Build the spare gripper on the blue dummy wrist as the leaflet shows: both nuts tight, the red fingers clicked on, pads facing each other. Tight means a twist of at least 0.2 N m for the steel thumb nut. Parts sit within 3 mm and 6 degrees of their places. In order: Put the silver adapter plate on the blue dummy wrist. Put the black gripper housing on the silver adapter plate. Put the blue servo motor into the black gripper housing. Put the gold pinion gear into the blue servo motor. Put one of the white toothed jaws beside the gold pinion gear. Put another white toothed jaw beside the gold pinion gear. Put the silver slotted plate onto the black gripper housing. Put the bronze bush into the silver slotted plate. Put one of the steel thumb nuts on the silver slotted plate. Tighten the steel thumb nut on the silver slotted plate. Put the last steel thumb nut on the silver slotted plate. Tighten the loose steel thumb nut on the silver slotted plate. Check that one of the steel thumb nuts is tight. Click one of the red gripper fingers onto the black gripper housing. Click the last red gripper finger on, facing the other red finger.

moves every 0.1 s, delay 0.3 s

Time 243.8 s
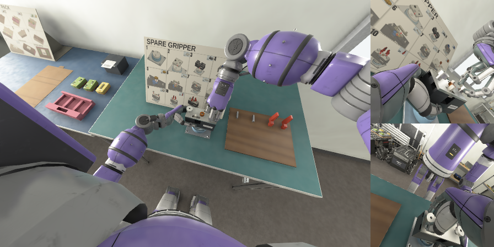C561 R532603316499600500454499411021t516529624i523566625m506565625r490540566e587540287 L514620322594519471470500404050t515486624i522421625m504421625r488421622e435602245 E515561

R501500500500554500500t502523492m500490497r500500497
R500500500500558501500t502522492i498490497e540496466
R500500500500556501500t502520493i499491497m500492497r500500497
R500500501500554500500t502517495i499493498m500493498
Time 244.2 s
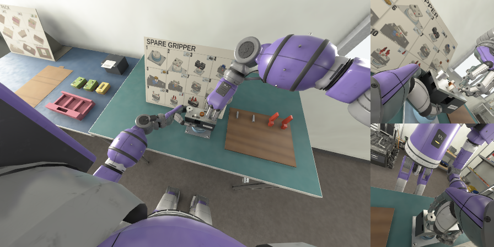C561 R532603317501600500422500438016t515532623i523564625m505563624r490540562e593540282 L514620322594519471470500405050t515486624i522421626m504421625r488421622e435602245 E515561

R500501501500550500500t501514496i499494498m500494498r500501497
R500500500501543501500t501513496i499495498m500495498
R499500500500538501500t501511497i499496499m500496499r500501498
R499500500500538501500t501510497r500501499e507513487
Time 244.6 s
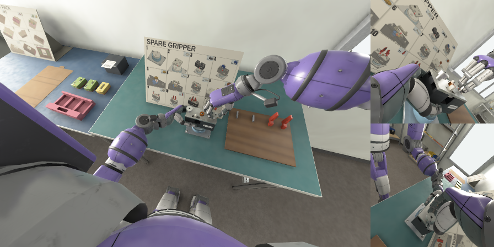C561 R533603317501600500401501513017t515531624i523564625m506563624r490540559e607537270 L514621323594519471470500404050t515486624i522421625m504421625r488421622e435602246 E515561

R499500500500540501500t501512497m500495498
R500501500500544500500r500501499
R500501501500548500500t502512497r499501499
R500501502500554500500t502511497m500495498
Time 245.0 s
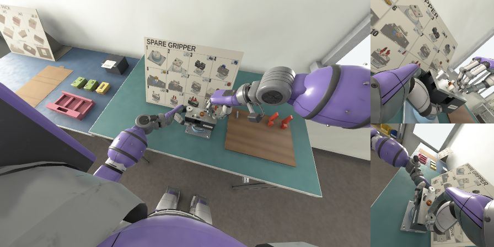C561 R533603316500600500423500564018t515531624i523564625m506563625r490542557e612536264 L514621323594519471470500404050t515486624i522421626m504421625r488421622e435602246 E515561

R500500502500557500500e471529524
R500500502500559499500t502509498i500497499m500496499
R500500501500559499500t501504499i500499500m500498500
R500500501500557499500t499500500i500501500m500501500e452522530
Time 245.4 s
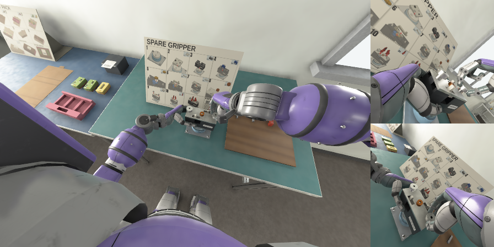C561 R532603317499600499483500599018t515531624i523564625m506563624r489543556e609548264 L514621323594519471470500404050t515486624i522421626m504421625r488421622e435602246 E515561

R500501500500542499500t500499500e464507524
R500501500499523498500t500499500i500502500m500502500e480496516
R501501500499509498500t501499500i500502500m500502500
R501500500499503499500
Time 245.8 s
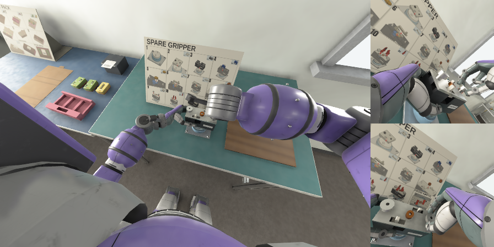C561 R532603317498600501559500580020t514529624i523565625m506564625r489543556e593559275 L514620323594519471471500404050t515486624i522421626m504421625r488421622e435602245 E515561

Ri499500500
Rt501500499i500499500
R500500500500498500500m500499500
R500500501500483500500t501501499e515480500
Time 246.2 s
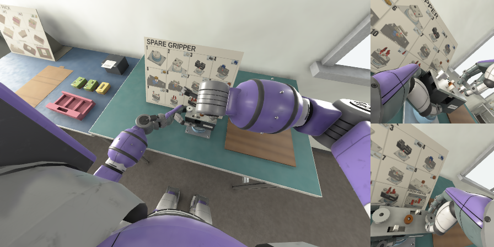C561 R533603317500600500570500572024t514527624i523567625m506567625r489543556e588558279 L514621323594519471471500404050t515486624i522421626m504421625r488421622e435602246 E515561

R500500501500463500500e531468493
R501500500500451500500t500499501i500501500m500501500r500499502
R501500499500448500500m500501500
R501500499500447500500
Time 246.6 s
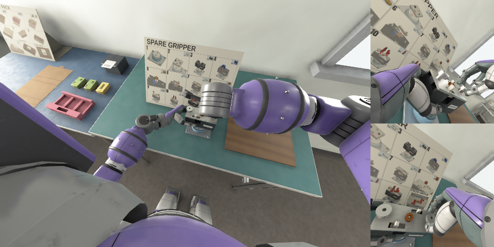C561 R532603317500600500557500582023t515527623i523566625m506566625r489543556e590555279 L514621322594519471471500404050t515486624i522421626m504421625r488421622e435602245 E515561

R500499500500447500500r501499503
R500499500500448501500i500501500m500501500r501499505
R501500500499449501500t500499500r500499506e515471487
R501499500500453501500r500499505
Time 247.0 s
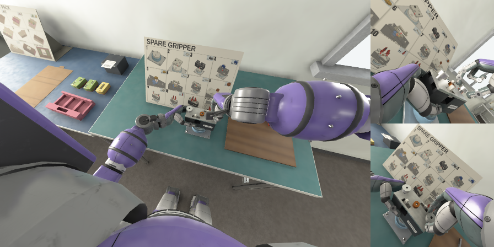C561 R532603316501600500487500599025t515526624i523566625m506567625r489542558e605545270 L514620322594519471471500404050t515486624i522421626m504421625r488421622e435602245 E515561

R500498502501461501500
R500500502500466501500r500500502
R501500502500467501500
R501499502500466501500e494508507
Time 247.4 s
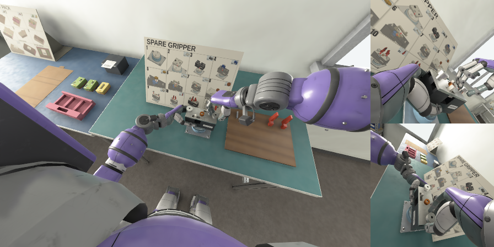C561 R533603316501600500427501568027t515526624i523567625m506568625r490540564e612534265 L514621323594519471471500404050t515486624i522421626m504421625r488421622e435602246 E515561

R499499501500465500500e493524507
R499500500500460500500
R500501500500454500500
R500500500500450500500
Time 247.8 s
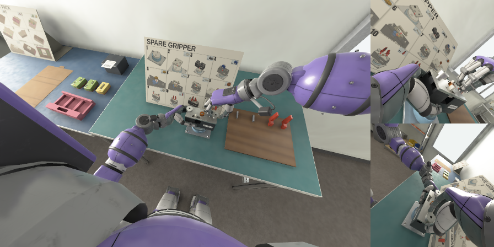C561 R533603317500600500403500526027t515526624i523567625m506568625r490540566e610530268 L514621323594519471471500404050t515486624i522421626m504421625r488421622e435602246 E515561

R499500500500448500500t500501500i500501501e466505531
R499500500500447500500t500505500i500497501m500496501
R500500501500447499500i500496500 Lt501463490r500505499
R500501501500459498500t500505500i500494500m500496500e467497522
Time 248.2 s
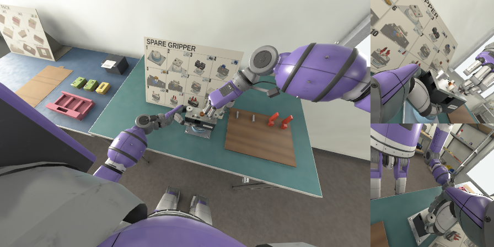C561 R532603316500600500408500461027t515526624i523567625m506568625r490540566e603539275 L514620322594519471471500404050t515486624i522421626m504421625r488421622e435602245 E515561

R500500501500476498500t500504499i500498499m500499499
R501500500500490499500t501513496i499494498m500495497r500500498
Rt502523492i499489496m500491496r500500497
Rt502526490i498488496m500490495
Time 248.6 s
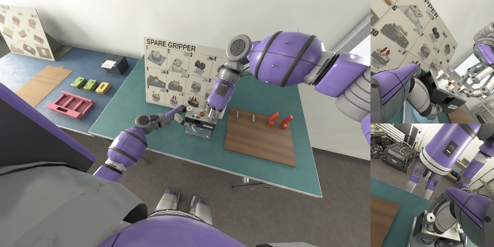C561 R532603317499600500450499413020t516528625i524564626m506564625r490540566e588539286 L514621322594519471470500404050t516486624i522421626m504421625r488421621e435602245 E515561

R500500500t502526489i498487495m500489495r500500497
Rt502527489i498486495m500488495r500500497
R500500500500515499500
R500500500500537499500r500501497
R501500500500538500500t502526490i497487496m499489496e529500481
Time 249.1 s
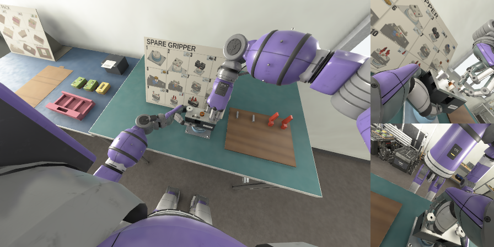C561 R532603317499600500455499411016t516531624i523563625m506562624r490540562e586539287 L514621322594519471470500404050t516486624i522421626m504421625r488421621e435602245 E515561

R501500500500520501500t503524491i497488496r500501497
Rt504522492i498489497m499490496
R499500500t504521493i498490497r500501498
Rt503519494m499491497
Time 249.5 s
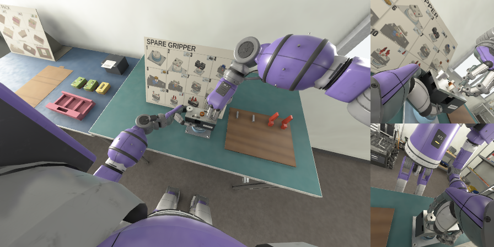C561 R532603317500600500425500434016t514531624i524562625m507563624r490541559e594539282 L514621323594519471470500404050t516486624i522421626m504421625r488421621e435602246 E515561

R500500500t503518494i498491497m500492497r500501499
R500500500501514500500t503517494i499492497m500493497
R500500501501536500500t503517495
R500500500500537500500t502518494e525496478
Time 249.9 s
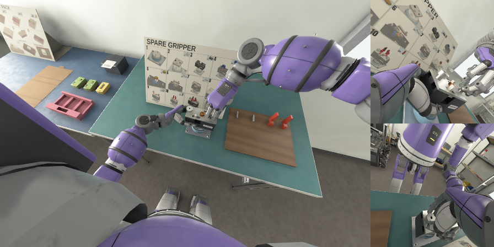C561 R532603317500600500422500437017t515530624i523562625m506562624r490542556e595539281 L514621322594519471470500404050t516486624i522421626m504421625r488421621e435602245 E515561

R500500500500520501500t502521493i498490497m500492497
Rt502523492i498489496m500491496
hold
hold
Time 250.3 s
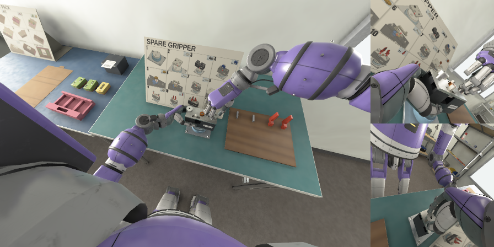C561 R532603317500600500405500468017t516530624i524562625m506562624r490543556e602539275 L514621323594519471470500404050t516486624i522421626m504421625r488421621e435602246 E515561

R500500500500512500500
R500500500500531500500
R500499500500531500500e516491484
R500499500500516501500
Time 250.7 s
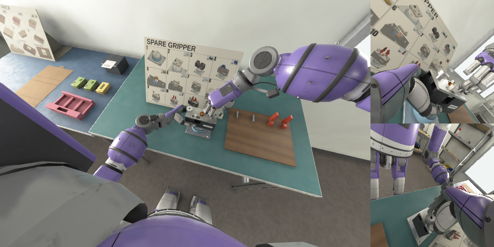C561 R532603317500600500404500472017t516530624i524562625m507562624r490543556e603538274 L514621323594519471470500404050t516486624i522421626m504421625r488421621e435602246 E515561

hold
hold
R500500500500503500500
R500500500500517500500
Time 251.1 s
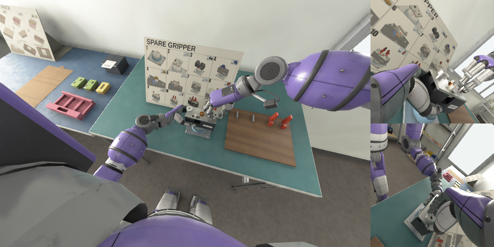C561 R532603317500600500400500506016t515531624i524562625m507562624r490543556e608536269 L514621323594519471471500404050t516486624i522421626m504421625r488421621e435602246 E515561

R500500500500529500500
R500500500500522500500
Rt504523492i498489497
R500500501500502500500
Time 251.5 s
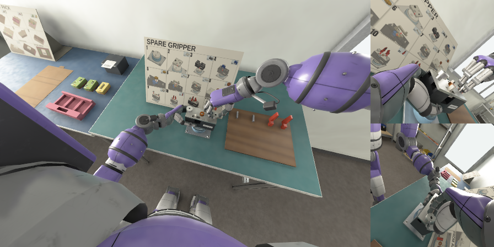C561 R533603317500600500401500517016t515531624i524562625m507562624r490543556e609535268 L514621323594519471470500404050t516486624i522421626m504421625r488421621e435602245 E515561

Re500496501
R500500500
Rt503521493m499491497
R500500500499502500500t503520493i498489496
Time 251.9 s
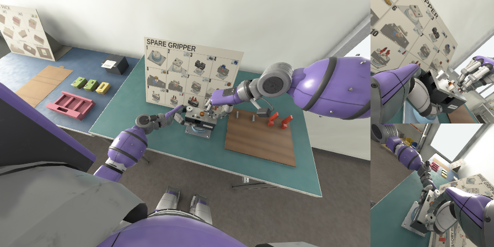C561 R533603317500600500407500536017t516531624i524562625m507562624r490543556e611533266 L514621323594519471470500404050t516486624i522421626m504421625r488421621e435602246 E515561

R500500500499514500500m499492497e503503496
R500500500500526500500t503519494i499490497e505509491
R500500500500522500500
R500500500500511500500 Li498522496r501505500
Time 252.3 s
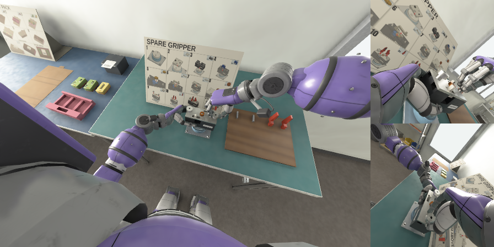C561 R533603317500600500407500537016t516531624i524563625m506562624r490543556e611532266 L514621323594519471471500404050t516486624i522421626m504421625r488421621e435602245 E515561

hold
Rt502519494i498491497m500493498
R500500500500502500500t502518494
R499500500500516500500e501519494
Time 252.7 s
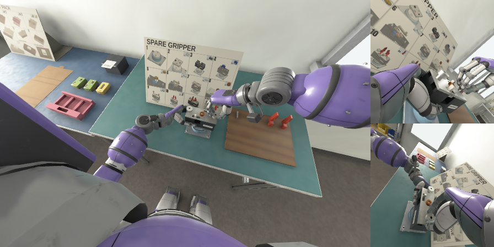C561 R533603317500600500420500560016t516531624i524562625m505562624r490543556e612535264 L514621323594519471470500404050t516486624i522421626m504421625r488421621e435602246 E515561

R499501500500533500500t503517495m500493497e499536490
R500500500500535500500
R500499501501521500500i498492497
R500500501m500493497
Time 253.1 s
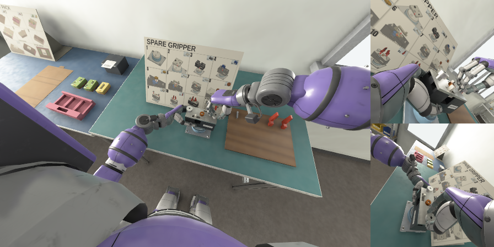C561 R532603317500600500425500567017t515530624i524562625m506562625r490543556e613538263 L514621323594519471471500404050t516486624i521421626m504421625r488421622e435602245 E515561

R500500501500501500500t504517495
hold
Rt504518494
hold
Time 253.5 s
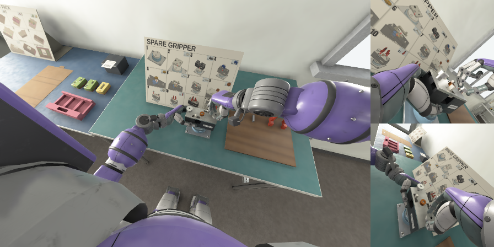C561 R532603317500600500451500587017t515530624i524562625m506562625r490543556e612546261 L514621323594519471470500404050t516486624i521421626m504421625r488421622e435602246 E515561

R500500500500503500500t504519493
R500500500500521500500t505520493i499491497m500493497
R500500500500539500500m500492497
R500499501501534500500t505522493i498489497m500490496
hold
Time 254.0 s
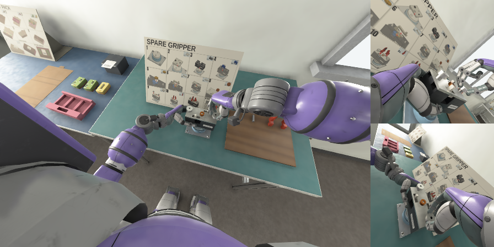C561 R532603317500600500452500588017t515530624i524562625m506562625r490543556e611546262 L514621323594519471471500404050t516486624i521421626m504421625r488421622e435602246 E515561

R501500501500504500500
Rt507520493i498491497m499491496
Rt508518494i498492497m499492497
R500500500500499500500t506514496i498494498m500494498
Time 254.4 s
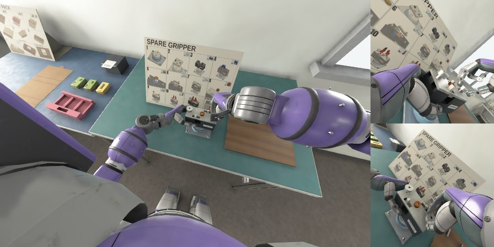C561 R532603317500600501489499599017t513530624i524561625m506563625r490543556e607553265 L514621323594519471470500404050t516486624i521421626m504421625r488421622e435602246 E515561

R500500500500494500500t502506499i499498499m500498499
R501500500500488500500t499500500i500501500m501500500
R501500501500486500500t500499500m500501500
R500500501500487500500t500499500i500501500m500502500
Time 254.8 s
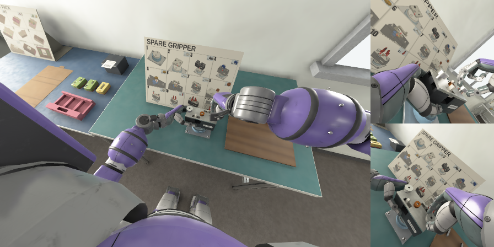C561 R532603317500600500489500599017t513530624i524562625m506563625r490543556e607553265 L514621323594519471471500404050t516486624i521421626m504421625r488421622e435602246 E515561

R500500500500488500500t500498500i500502500m500503500
R500500500500487500500m500502500
R500501500500481500500t500495499i500506500m500505500r500499503e507487497
R500501499499474500500t501496500r500498506
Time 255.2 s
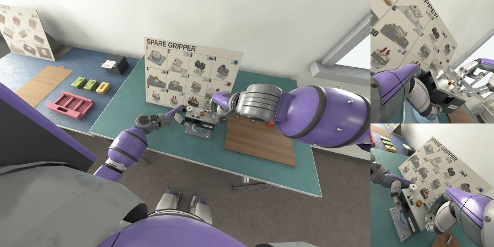C561 R532603317500600500472500596021t513528625i524563625m506564625r490543556e609550263 L514621323594519471471500404050t516486624i521421626m504421625r488421622e435602246 E515561

R500501499500470500500m500503500r500497507
R500501500500470500500t502503500i500497500m500498500r500499507
R501501500500480500500t501510500i500491500m500491500
Rt501513500i500488500m500488500
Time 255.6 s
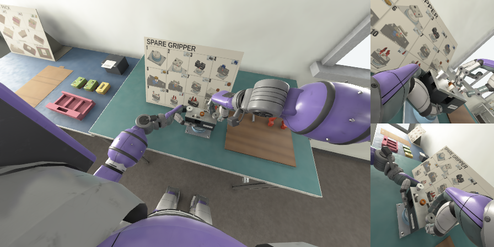C561 R532603317500600500447500585030t513524624i524569625m506569625r490542559e612545261 L514621323594519471471500404050t516486624i521421626m504421625r488421622e435602245 E515561

Rt500506500i500495500m500494500r500500501
Rt501510496i499497498m500497497r500500499
Rt502522491i497491496m499492495r500500497
R500500500500501500500t504531486i497486494m499487493
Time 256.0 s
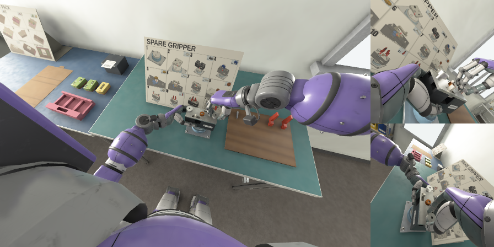C561 R532604316500600500424500566019t515529625i524563626m506564626r490540566e613541261 L514621323594519471471500404050t516486624i521421626m504421625r488421622e435602245 E515561

Rt504529488r500500497
R499500501500502500500t504529488i498484494m500485493r500500497
R499500501500508500500
R500499501500515500500m499485494r500501497
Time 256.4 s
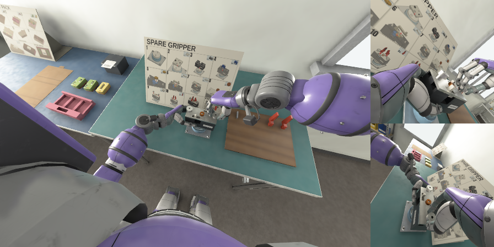C561 R533604316500600500425500566016t515532624i524563625m506564625r490540563e613541261 L514621323594519471471500404050t516486624i521421626m504421625r488421622e435602245 E515561

R500499501500519501500
R500500501500521501500
R501500501500519500500t507530487i496487495r500501497
R501499502500516499500
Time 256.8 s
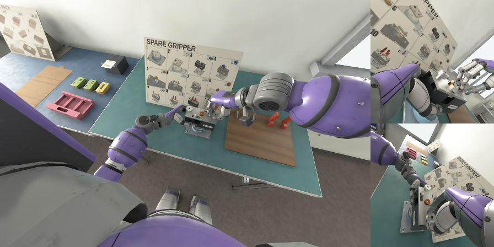C561 R532604316500600500432500574016t514532624i525561625m507564625r490541560e613543261 L514621323594519471471500404050t516486624i521421626m504421625r488421622e435602245 E515561

R501500502500510499500t511529487
Lt499463489i499522495m500511498r500506499
hold
hold
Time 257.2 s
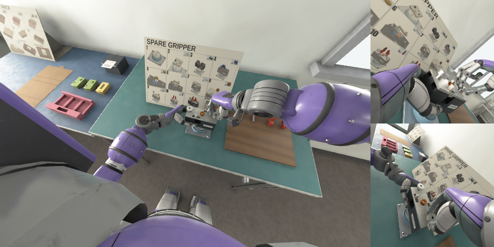C561 R532604316500600500454500589015t510532623i524561625m506564625r490542557e611547261 L514621323594519471471500404050t516486624i521421626m504421625r488421622e435602246 E515561

R502500501500506500500t512530487m500484492r500501500e499499502
R502500501500511500500
R501499501500509500500
hold
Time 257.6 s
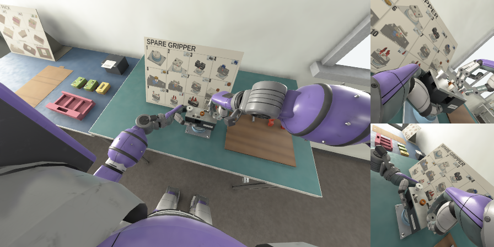C561 R532604317500600500457500590015t510532623i524561625m506564625r490542556e611548261 L514620323594519471471500404050t516486624i521421626m504421625r488422622e435602245 E515561

Rt513530487m498484493
R502500501
R502500501500501499500
R502500501500506499500
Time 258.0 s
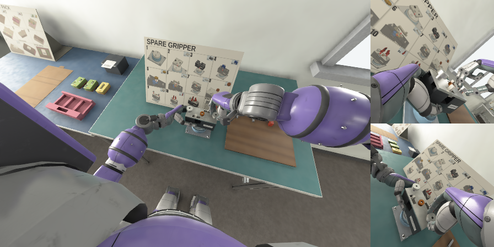C561 R532604317499600500467500594016t511532623i524561625m508564625r490543556e610549262 L514620323594519471471500404050t516486624i521421626m504421625r488421622e435602245 E515561

R502500501500509500500
R502500501500507500500
hold
Rt497522491i498488496m499482492
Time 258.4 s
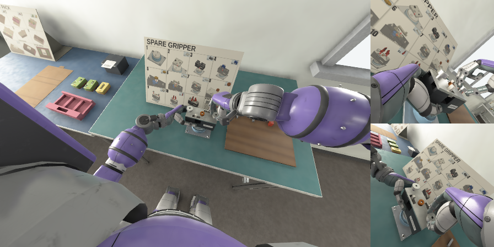C561 R532604317500600500469500595016t512531624i524561625m506564625r490543556e610549263 L514620323594519471471500404050t516486624i521421626m504421625r488421622e435602246 E515561

R503500500499501499500t492510496i499490496m499487494
Ri499489496
Rt492511495i499489496m500487494
Rt496510495
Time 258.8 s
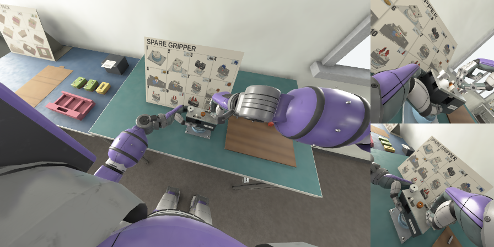C561 R532604317499600501475499597000t527551617i522556623m506559624r490543556e609550263 L515620322594519471470501404050t516486624i521421626m504421625r488421622e435602245 E515561

R503500498t494502500i499494498m500493497r500499502
R502501498t491485505i501505500m500504500r500499505
R501501497t490473507i501513501m500511501r500497509 Lt498463490r500505499
R500501497t489471507i501513501m500512501
R499502497t487469506r500499505
